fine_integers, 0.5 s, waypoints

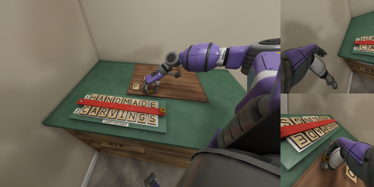R 427 -369 25, 0 1 -100, 55 83 0, 22, tips 15 26 125, 24 63 125, 6 63 126, -10 40 66. L 445 222 247, 0 0 -100, -100 0 0, 96, tips 15 12 123, 21 -106 124, 4 -106 125, -13 -107 122. Base. Head -40 47. Camera 153 -51 446, 52 -44 -73, -64 -76 0
42719,-36887,2495,-9095,-30018,-69,2202,1517,2586,12455,2434,6284,12548,615,6294,12600,-978,4004,6615,44489,22153,24706,22195,-22211,-30,9600,1501,1198,12309,2111,-10566,12424,398,-10620,12530,-1256,-10690,12154,0,0,0,-7005,8218

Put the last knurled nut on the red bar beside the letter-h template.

42778,-36815,4075,-9105,-30020,-64,473,1614,4258,12110,2240,5292,12368,618,5845,12312,-977,4010,6094,44522,22166,24686,22215,-22215,-6,9600,1499,1198,12309,2112,-10565,12424,398,-10619,12530,-1257,-10691,12154,-30,-23,-1,-7003,8218
